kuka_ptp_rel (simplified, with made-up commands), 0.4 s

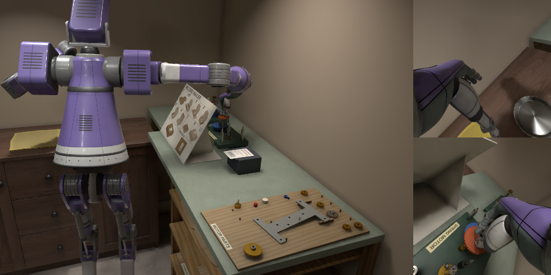R joints 92 101 -97 75 136 -57 -75, 315 -587 148, 3 2 -100, 86 51 3, 6, tips 15 35 124, 24 55 126, 6 55 125, -10 43 56. L joints 68 43 -41 116 44 -98 48, 496 175 245, 0 0 -100, -100 0 0, 96, tips 15 12 123, 21 -106 124, 4 -106 125, -13 -107 122. Torso joints 514. Base. Camera -1345 -321 725, 91 -10 -39, -9 -99 4

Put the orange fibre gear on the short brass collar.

R: PTP_REL {A1 0.69, A2 -0.93, A3 -3.36, A4 -2.58, A5 6.49, A6 0.09, A7 -4.88}
R: GRIP(0.0)
